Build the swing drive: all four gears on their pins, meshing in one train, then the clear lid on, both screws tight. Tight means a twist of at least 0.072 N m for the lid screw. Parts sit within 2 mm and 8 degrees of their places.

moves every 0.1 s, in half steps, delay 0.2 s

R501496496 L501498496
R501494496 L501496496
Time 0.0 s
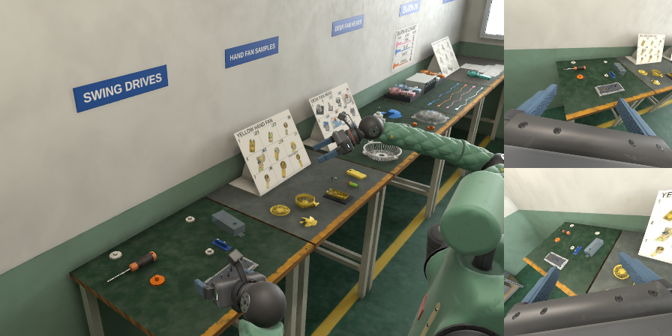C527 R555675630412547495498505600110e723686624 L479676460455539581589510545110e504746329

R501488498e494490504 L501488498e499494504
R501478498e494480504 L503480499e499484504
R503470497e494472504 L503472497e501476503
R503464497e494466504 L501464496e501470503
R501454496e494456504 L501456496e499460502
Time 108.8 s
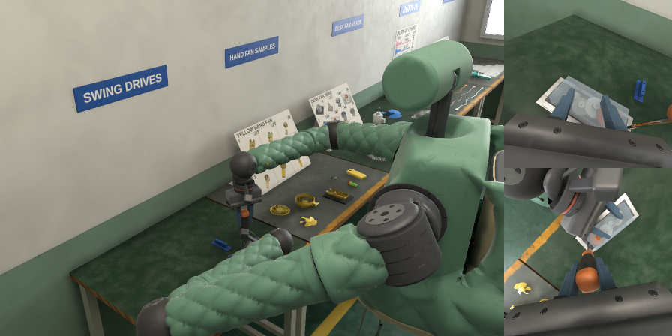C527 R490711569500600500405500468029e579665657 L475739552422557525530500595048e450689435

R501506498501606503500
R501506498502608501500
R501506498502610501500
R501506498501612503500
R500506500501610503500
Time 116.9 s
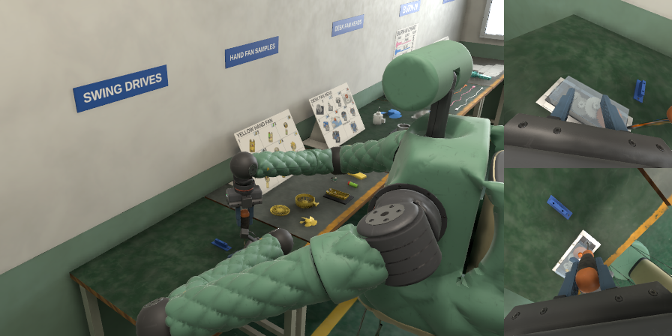C527 R490711569500600500599500514029e582690647 L475739552422557525530500595048e450689435

hold
hold
R501504496502498501500
R501500496502494501500e497484507
R501494498500494500500e495472513
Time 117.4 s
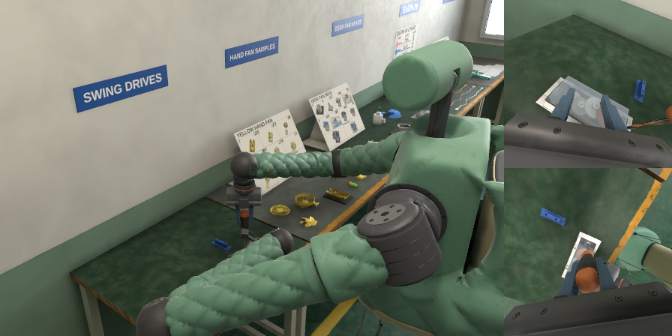C527 R490711569500600500600500499029e582691646 L475739552422557525530500595048e450689435

R501486498500496500500e492470514
R501482498500468500500e490470513
R501488498500424500500e492466514
R501494498500396500500
R501496496500390500500
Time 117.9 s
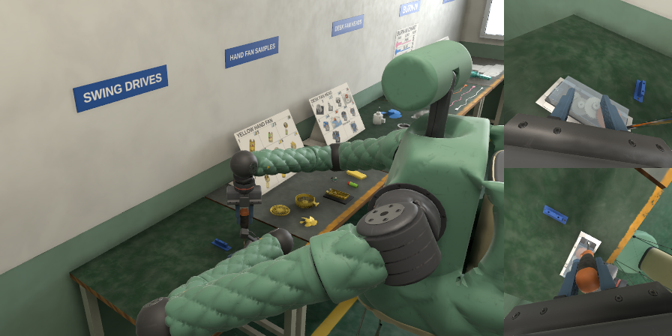C527 R490710569500600500599500511029e581685650 L475739552422557525530500595048e450689435

R500496496500390500500
R499498497500390500500
R499498497500390500500
R501496496500394500500
R501496496500392500500
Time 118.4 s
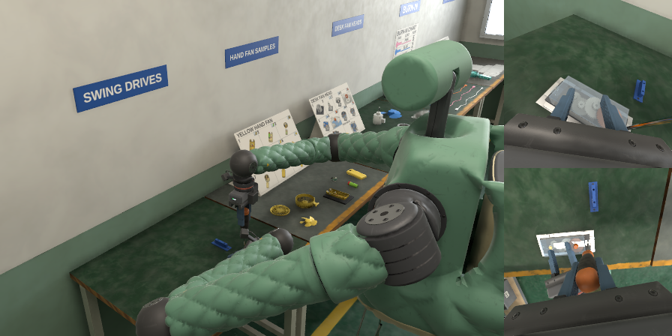C527 R490709569500600500540500592029e580676653 L475739552422557525530500595048e450689435

R501498496500394500500
R501496498500396500500
R501498496500394500500
R500496496500394500500
R501498496501396498500e490474505
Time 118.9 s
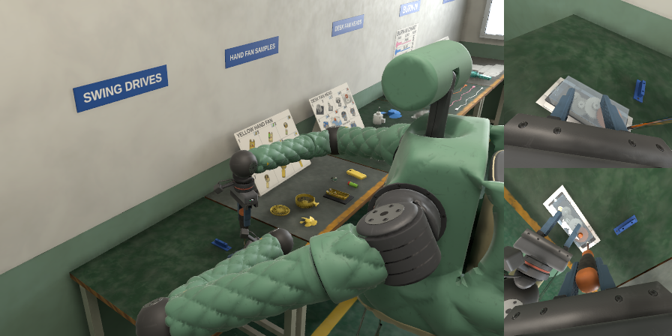C527 R490709569500600500443500582029e580670655 L475739552422557525530500595048e450689435

R501496496500394500500
R501496496500394500500
R501498496500396500500
R501498496500394500500
R503496499501392498500
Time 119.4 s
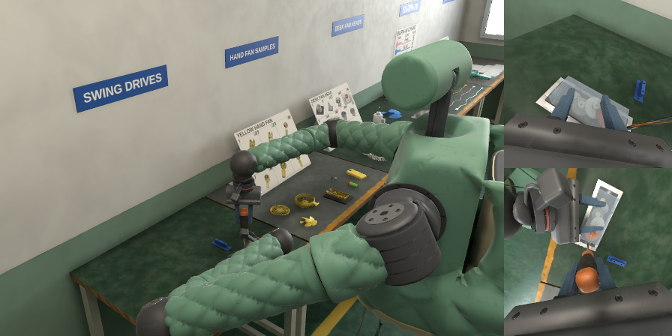C527 R490710569500600500400500494029e578663657 L475739552422557525530500595048e450689435

R503496499501392498500
R501498496500396500500
R501498496500396500500
R503496499500396500500e496476505
R503496499500396500500
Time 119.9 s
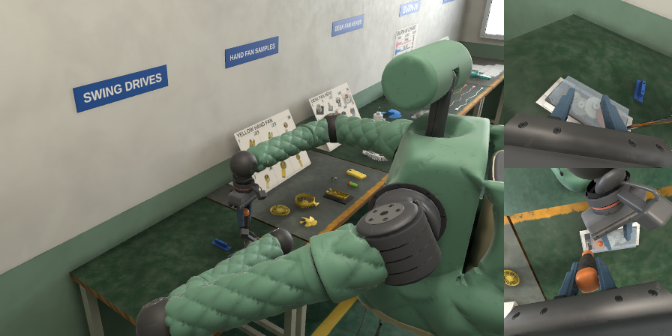C527 R490710569500600500462500408029e578657658 L475739552422557525530500595048e450689435

R501496498500424500500
R501498498503468499500
R501496498502494501500
hold
R501496498500500500500
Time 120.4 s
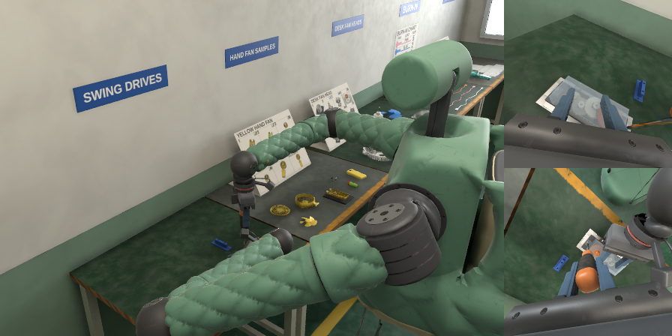C527 R490710569500600501525501403029e577653659 L475739552422557525530500595048e450689435

R501496496
R501498496
R501504496500502500500
R501510496500508500500
R501510498500540500500
R501508498500580500500
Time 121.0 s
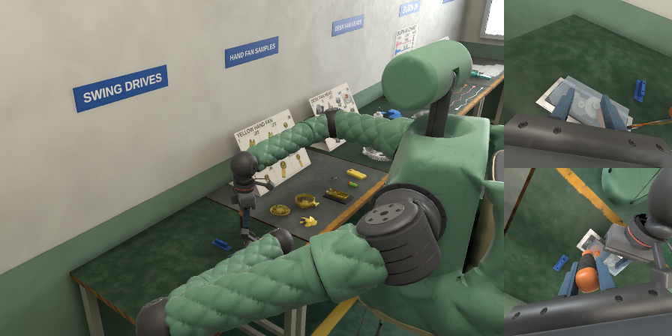C527 R490710569500600501524501403029e577654659 L475739552422557525530500595048e450689435

R501508498500604500500
R501508498500606500500
R499508497500610500500
R499508497502610501500
R501508498502610501500
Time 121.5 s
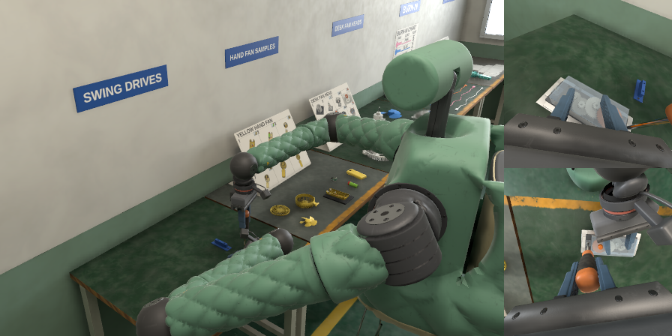C527 R490711569500600500454500411029e578658658 L475739552422557525530500595048e450689435

R501508498501610503500
R501508498501612503500e504524495
R501508498502608501500
R501508498502610501500
R501508498502612501500
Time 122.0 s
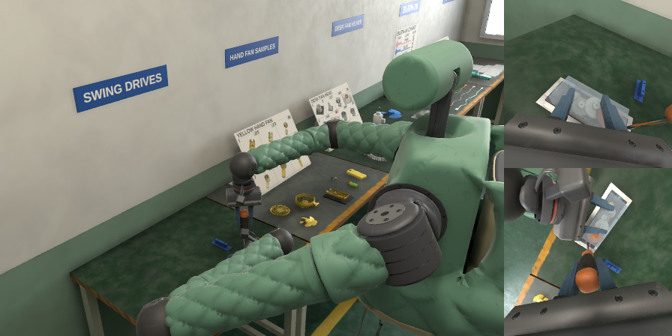C527 R490711569500600500400500495029e579664657 L475739552422557525530500595048e450689435

R501508498502610501500
R501508498502608501500
R501508498501612503500
R503508499501612503500
R503508499501610503500
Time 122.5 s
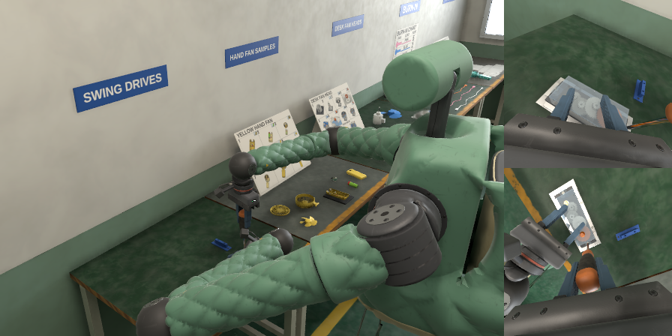C527 R490711569501600500444501583029e580671655 L475739552422557525530500595048e450689435

R501508498502610501500
R501508498502610501500e503530488
R501508498502614501500
R503508499502610501500
R503508497502612501500
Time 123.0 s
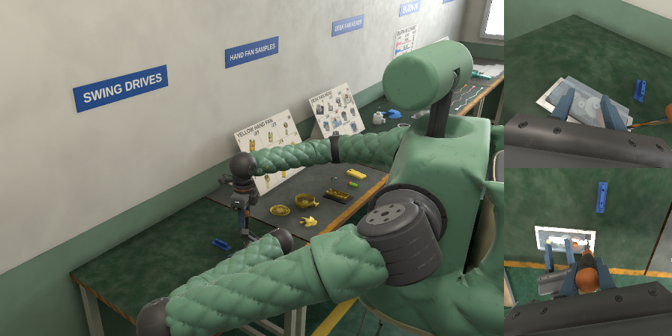C527 R490711569500600500544500590029e581679652 L475739552422557525530500595048e450689435

R503508497502612501500
R503508497502612501500
R501508496502610501500
R501508496500586500500
R501508498500544500500
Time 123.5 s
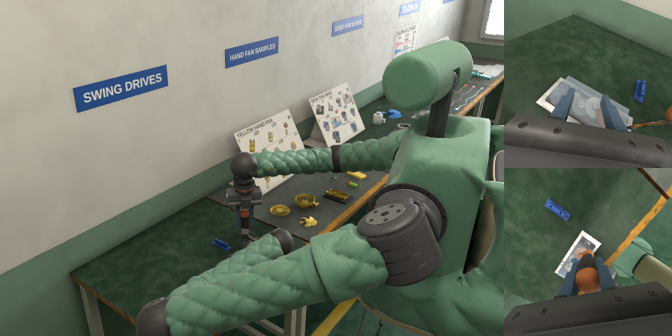C527 R490711569500600500600500507029e582688648 L475739552422557525530500595048e450689435

hold
hold
hold
R501502496500490500500e499476514
R501498496500480500500e495454524
